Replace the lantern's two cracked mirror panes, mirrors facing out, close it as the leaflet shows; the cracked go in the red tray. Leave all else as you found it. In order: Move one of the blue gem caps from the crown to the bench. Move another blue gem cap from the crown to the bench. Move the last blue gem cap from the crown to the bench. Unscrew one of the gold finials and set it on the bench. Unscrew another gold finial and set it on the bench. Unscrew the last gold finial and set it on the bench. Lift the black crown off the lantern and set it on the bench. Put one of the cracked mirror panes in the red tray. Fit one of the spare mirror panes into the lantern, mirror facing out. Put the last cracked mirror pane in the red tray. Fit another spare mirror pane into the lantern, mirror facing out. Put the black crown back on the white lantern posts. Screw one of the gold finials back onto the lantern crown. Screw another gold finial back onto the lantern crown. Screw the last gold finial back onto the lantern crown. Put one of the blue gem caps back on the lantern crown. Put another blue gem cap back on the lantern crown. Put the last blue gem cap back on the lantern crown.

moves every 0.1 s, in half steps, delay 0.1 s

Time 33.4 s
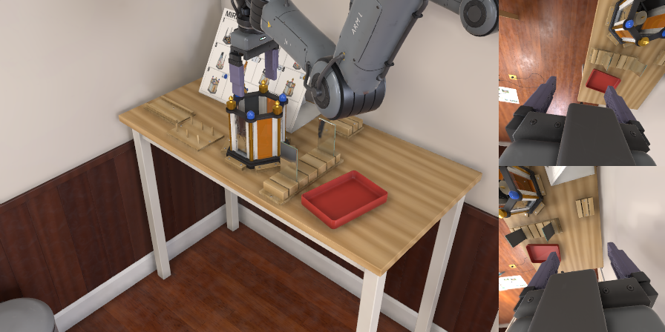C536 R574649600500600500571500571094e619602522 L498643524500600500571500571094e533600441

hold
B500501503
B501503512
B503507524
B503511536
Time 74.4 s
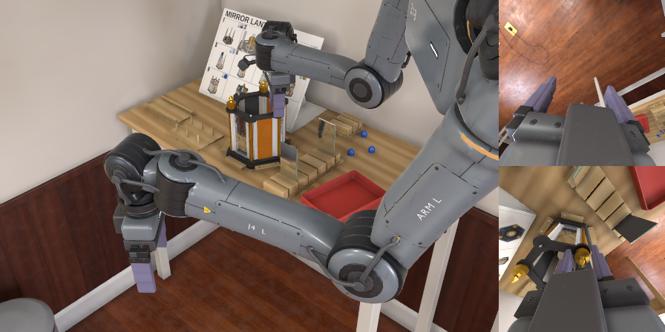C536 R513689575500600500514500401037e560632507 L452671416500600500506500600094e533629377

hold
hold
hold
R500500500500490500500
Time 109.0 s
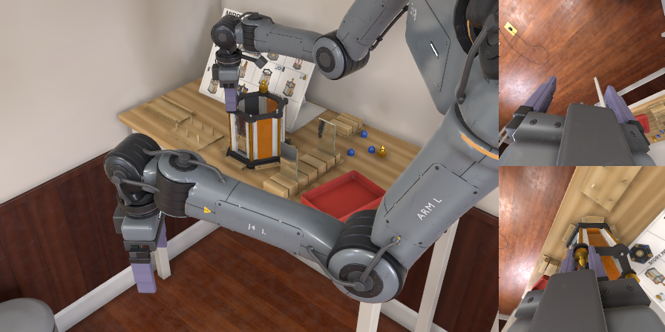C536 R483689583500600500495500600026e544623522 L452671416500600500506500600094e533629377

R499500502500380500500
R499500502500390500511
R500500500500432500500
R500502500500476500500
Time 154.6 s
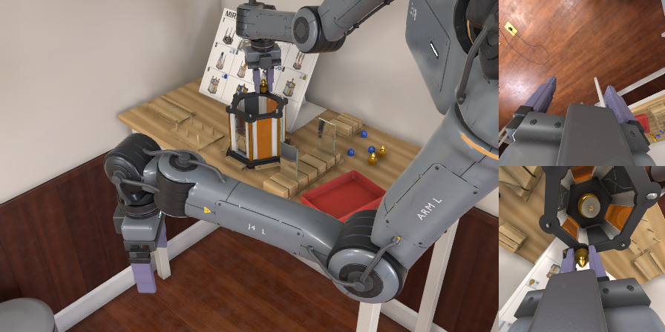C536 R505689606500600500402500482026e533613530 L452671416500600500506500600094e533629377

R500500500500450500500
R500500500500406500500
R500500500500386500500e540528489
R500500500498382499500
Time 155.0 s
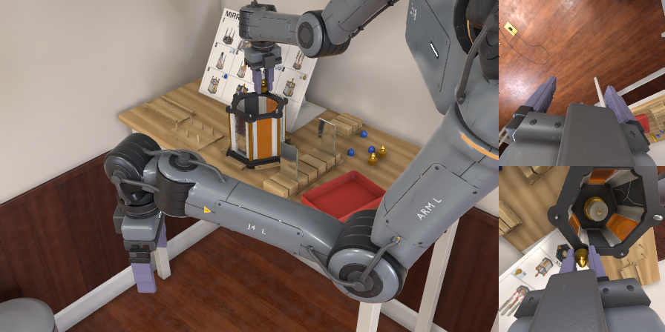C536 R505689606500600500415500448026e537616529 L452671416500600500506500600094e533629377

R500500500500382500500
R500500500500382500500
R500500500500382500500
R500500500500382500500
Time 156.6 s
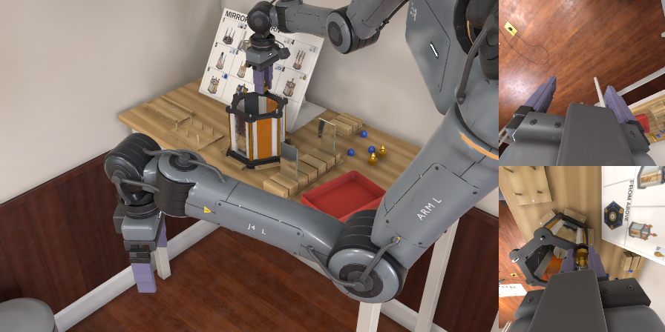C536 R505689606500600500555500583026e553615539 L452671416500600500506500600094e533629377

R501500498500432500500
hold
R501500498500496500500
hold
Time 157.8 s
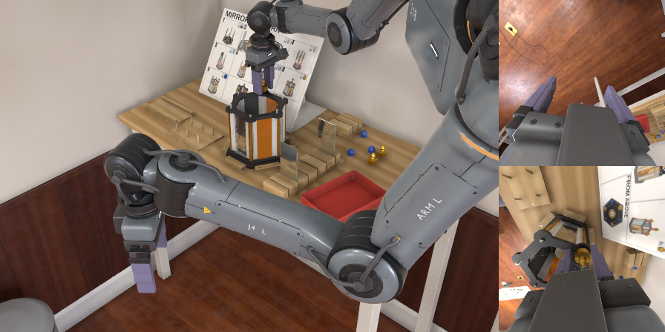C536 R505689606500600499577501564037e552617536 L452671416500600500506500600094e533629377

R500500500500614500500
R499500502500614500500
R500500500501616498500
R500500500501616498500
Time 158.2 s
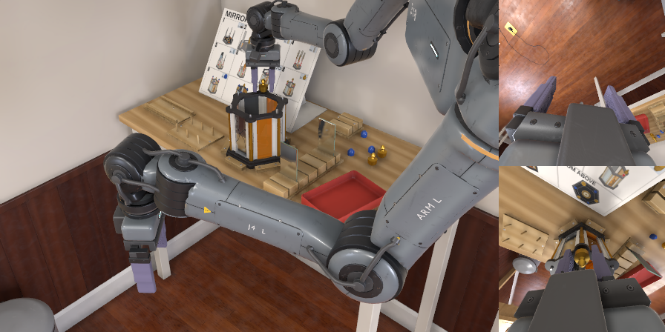C536 R505689606500600499598500480037e550620530 L452671416500600500506500600094e533629377

R500500500502614501500
R499500502503616499500
R500500500501616498500
R500500500500614500500e485496499
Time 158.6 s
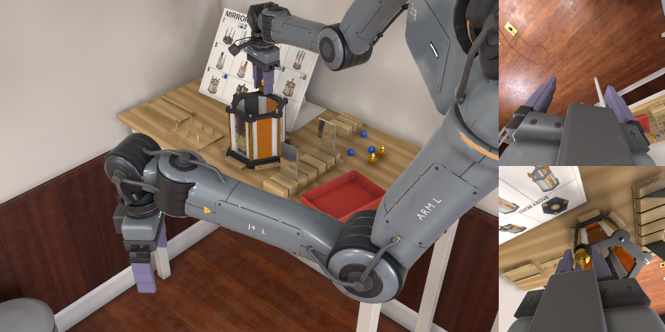C536 R505689606500600500545500411037e547621527 L452671416500600500506500600094e533629377

R500500500500616500500
R503502499501616498500
R498498499501616498500
R499498502501614498500
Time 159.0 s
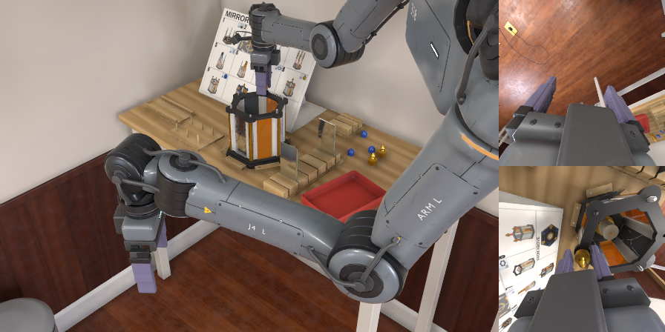C536 R505689606500600500459500409037e542619527 L452671416500600500506500600094e533629377

R499500502501614498500
R500500500500608500463e469476510
R500498500500566500500
R503500499501522498500
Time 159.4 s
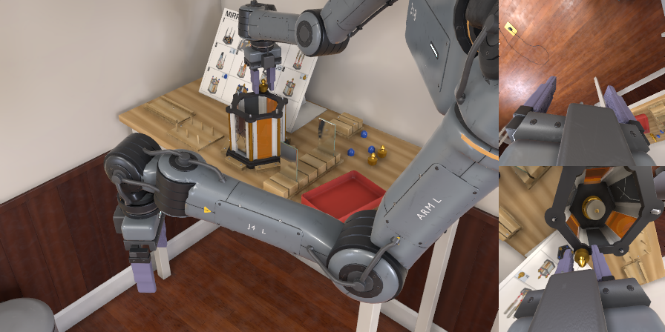C536 R505689606499600500404499473037e535614529 L452671416500600500506500600094e533629377

hold
hold
hold
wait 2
R500500500500450500500
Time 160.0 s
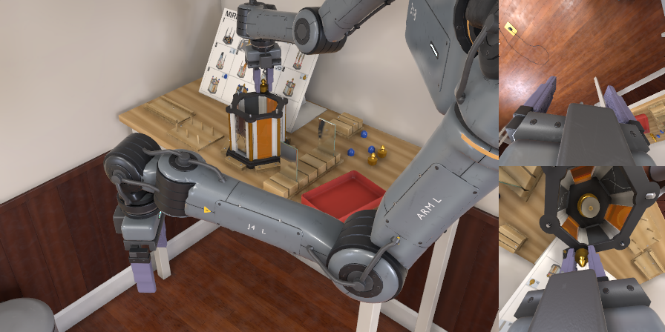C536 R505689606500600500402500483025e534614530 L452671416500600500506500600094e533629377

R500500500500400500500
R500500500500384500500
R500500500500382500500
R500500500500382500500
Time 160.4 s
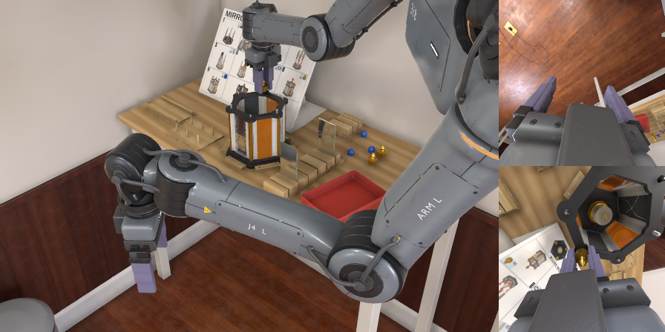C536 R505689606500600500428500431025e539617528 L452671416500600500506500600094e533629377

R500500500501382498500
R500500500501382498500
R500500500500382500500
R500500500500382500500
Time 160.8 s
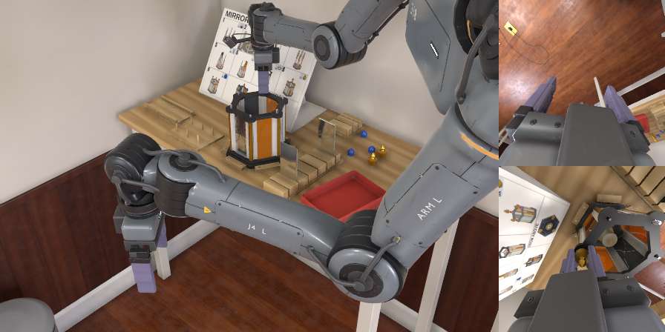C536 R505689606500600500509500400025e545620527 L452671416500600500506500600094e533629377

R500500500500382500500
R501500498500382500500
R501500498500382500500e519496518
R501500498500382500500
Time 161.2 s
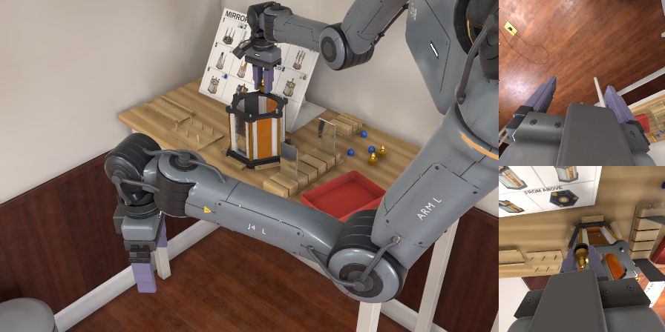C536 R505689606500600500584500445025e549621528 L452671416500600500506500600094e533629377

R501500498500382500500
R501500498500382500500
R501500498500382500500
R501502498500382500500
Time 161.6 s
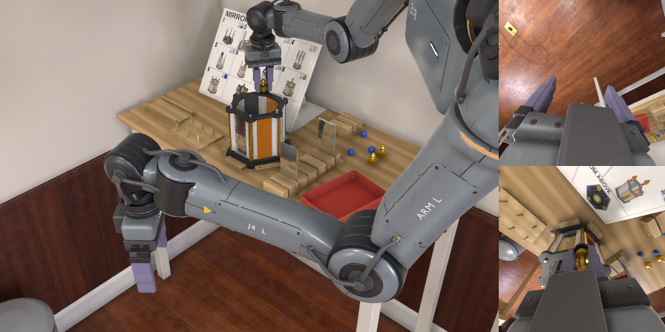C536 R505689607500600500595500531025e552619533 L452671416500600500506500600094e533629377

R501502498500382500500
R501502498500384500500
R501502498500392500512
R503502499500432500500
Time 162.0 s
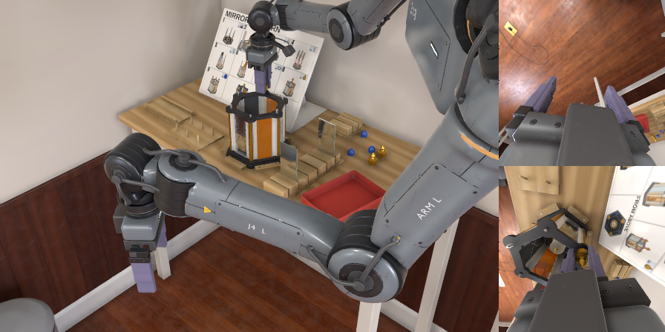C536 R505689606500600500535500594025e554613541 L452671416500600500506500600094e533629377

R503502499500476500500
hold
hold
R498498499500500500500
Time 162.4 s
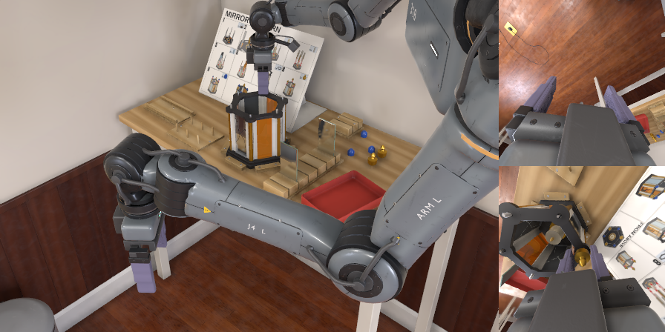C536 R505689606500600500506500600037e555611544 L452671416500600500506500600094e533629377

R497498501500508500500
R499500502500550500500
R500500500500594500500
R499500497500612500500
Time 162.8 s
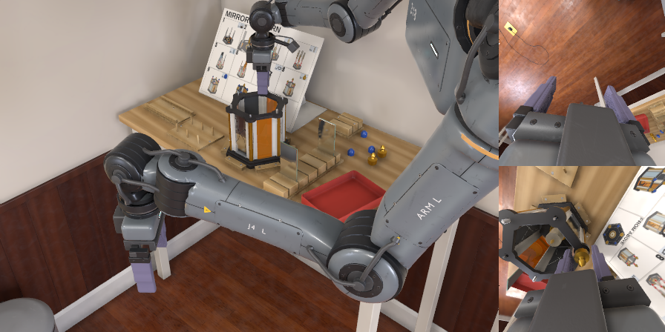C536 R505689607500600500522500598037e554612542 L452671416500600500506500600094e533629377

R500500500501616498500
R500500500501616498500
R500500500500616500500
R500500500500616500500
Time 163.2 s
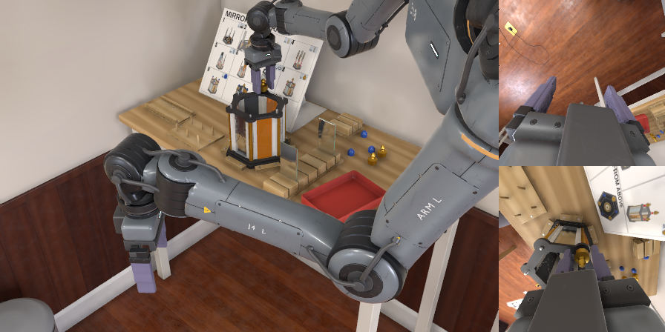C536 R505689606500600500589500545037e552618534 L452671416500600500506500600094e533629377

R500500500503616499500
R500500500501614498500
R500502500500614500500
R499500502503616499500
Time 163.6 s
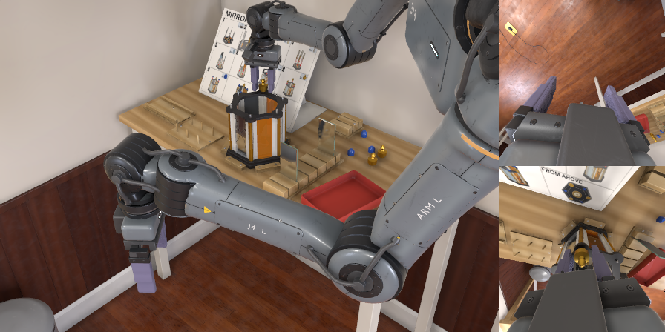C536 R505689606500600499591500458037e549621529 L452671416500600500506500600094e533629377

R500500500501616498500
R500500500500616500500
R500500500501616498500e485496499
R500500500501614498500
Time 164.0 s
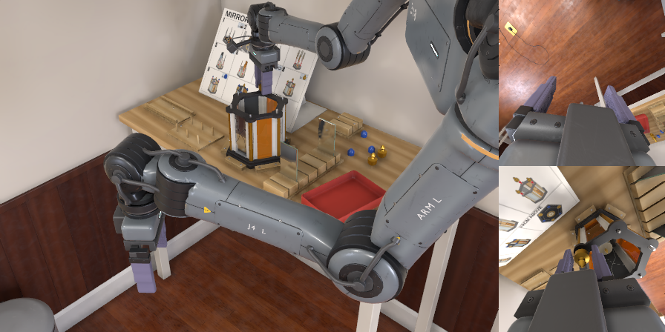C536 R505689606499600499524500403037e545621527 L452671416500600500506500600094e533629377

R502500501501616498500
R500498500500616500500
R500500500500614500500
R500500500501614498500e468476512
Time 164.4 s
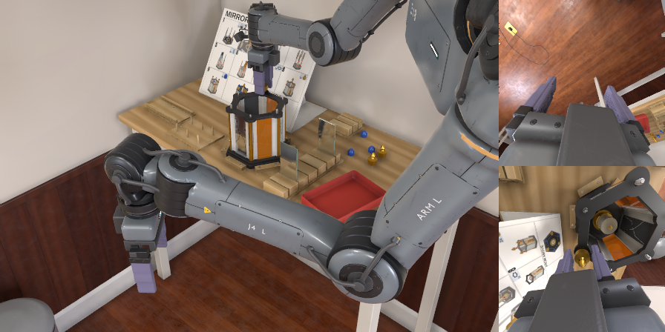C536 R505689606499600500439499420037e540618528 L452671416500600500506500600094e533629377

R499500502501608498463
R499500502501566498500
R500498500501522498500
hold
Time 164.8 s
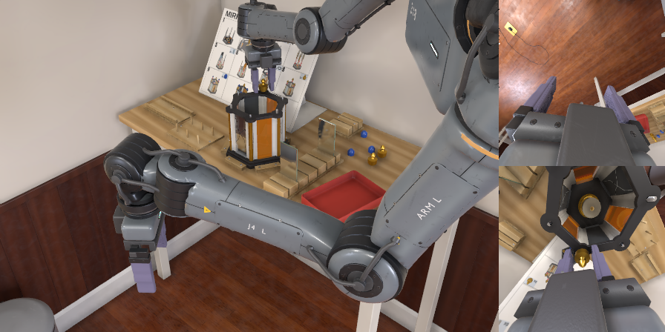C536 R505689606500600500402500481037e534613530 L452671416500600500506500600094e533629377

hold
hold
R500502500500490500500
R500502500500450500500
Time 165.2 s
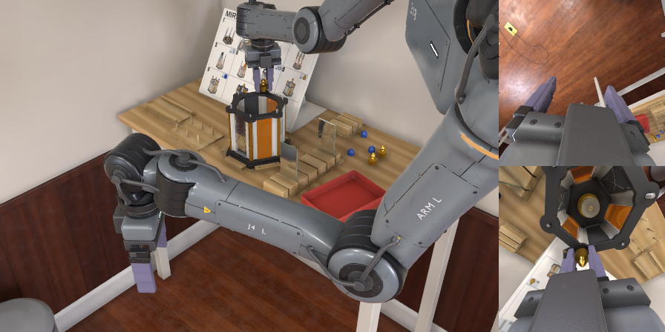C536 R505689606500600500402500483026e534613530 L452671416500600500506500600094e533629377

R500502500500406500500
R500502500500386500500e540528489
R500502500498382499500
R500502500498382499500
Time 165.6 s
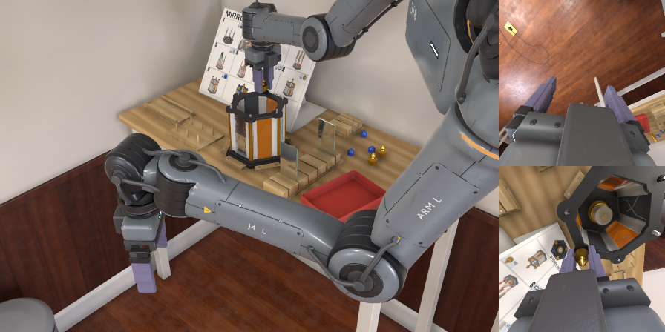C536 R505689606500600500428500431026e539617528 L452671416500600500506500600094e533629377

R501502498500380500500
R501502498500380500500
R501502498500382500500
R501502498500382500500
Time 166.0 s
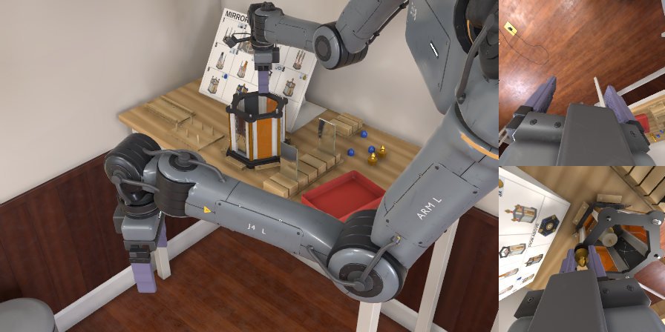C536 R505689606500600500509500400026e545621527 L452671416500600500506500600094e533629377

R501502498498382499500
R501502498498382499500
R501502498500380500500
R501502498500382500500
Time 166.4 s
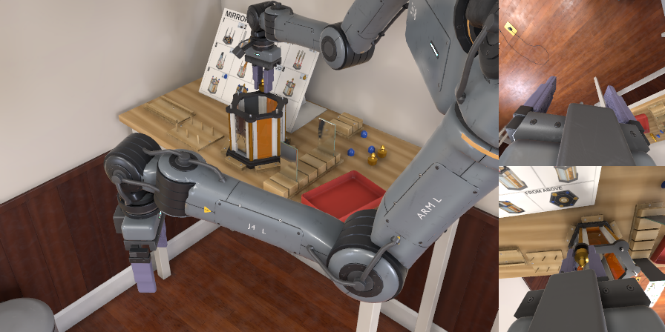C536 R505688607500600500583500445026e549621528 L452671416500600500506500600094e533629377

R501502498500382500500e516488527
R501502498500380500500
R501502498498382499500
R501502498498384499500
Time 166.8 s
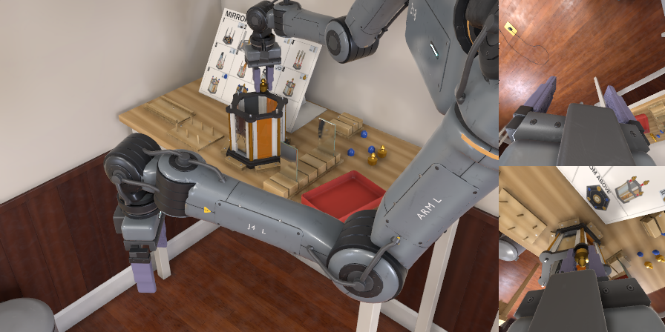C536 R505688607500600500595500532026e552619533 L452671416500600500506500600094e533629377

R501502498500384500500
R503502499500384500500
R503500499498392499500
R503498499498434499500
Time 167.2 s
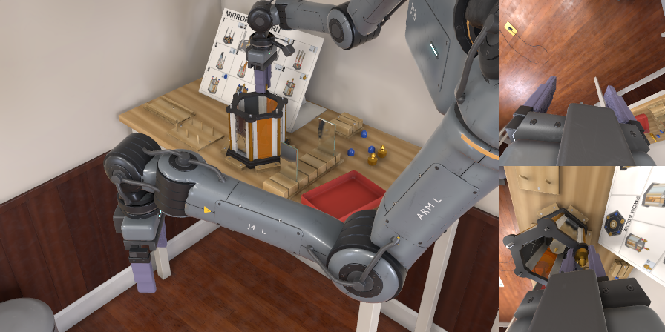C536 R505688606500600500534500594026e554613541 L452671416500600500506500600094e533629377

R501494498500478500500
hold
hold
hold
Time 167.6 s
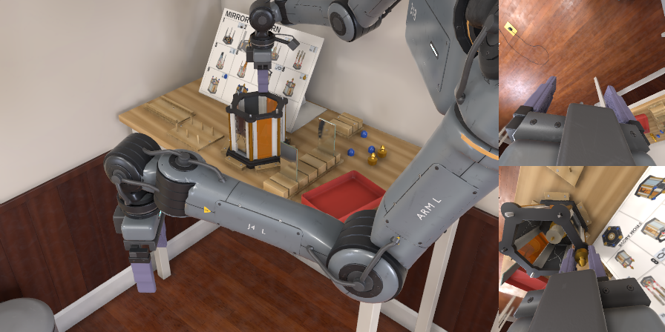C536 R505688606500600500505500600026e555611544 L452671416500600500506500600094e533629377

R503478499500504500500
R508458495500508500500
R532464482497516501500e501528468
R561482471498524499500e501552437
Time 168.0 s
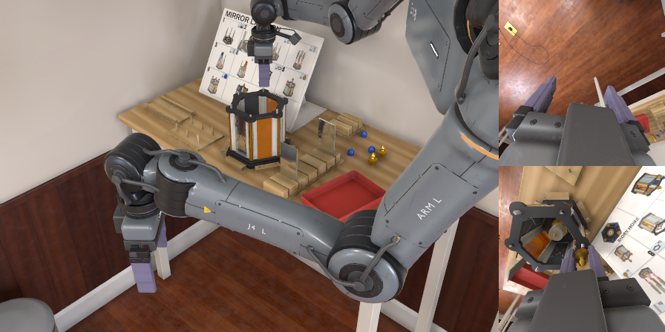C536 R507682605500600500509500600026e555612542 L452671416500600500506500600094e533629377

R583510464501524498500e509562416
R590532458501522498500e523558417
R590538458499522497500e532548422
R588536462498522499500
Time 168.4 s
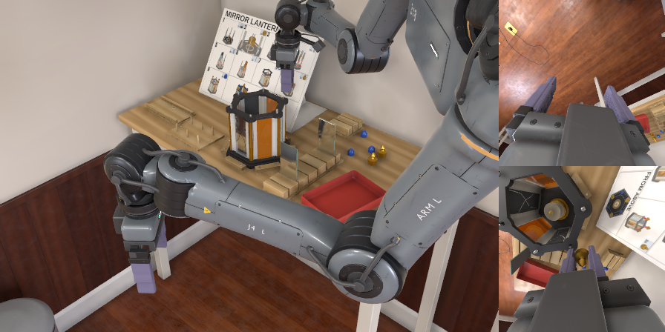C536 R525685597500600500526500596026e557624527 L452671416500600500506500600094e533629377

R586536461500520500500
R587538459501520498500
R587538459500520500500
R584536460500520500500
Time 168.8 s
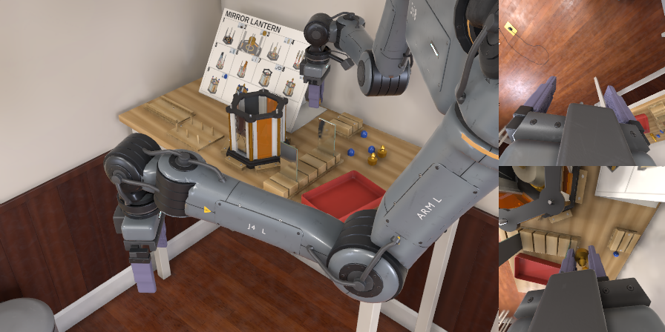C536 R544693588500600500541500591026e566631513 L452671416500600500506500600094e533629377

R584536460500520500500
R584540460500520500500
R581548463500522500500
R572560466500522500500
